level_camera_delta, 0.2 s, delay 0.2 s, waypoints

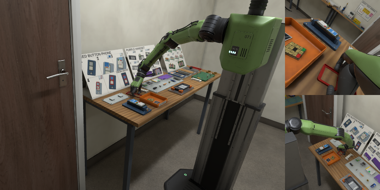R 11 587 1298, -1 100 -3, -50 -3 -87, 27, tips 16 18 107, 16 76 107, 6 44 70, -10 40 62. Base. Camera 584, 4 40 91, 100 -10 0

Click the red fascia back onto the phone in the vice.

R500493499501500500485t500504499i500496499m500500497r500501498 B500500501
